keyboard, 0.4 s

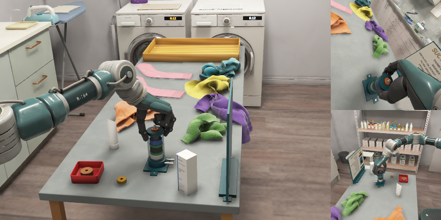R -54 528 1023, -1 100 0, 84 1 54, 40, tips 15 19 125, 24 73 125, 6 75 125, -10 42 56, -22 41 51. Base. Camera 629, -2 41 91, 100 5 0

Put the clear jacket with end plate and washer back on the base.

> r3 z8 thumb 0 -10 0 index 0 8 0 middle 0 7 0
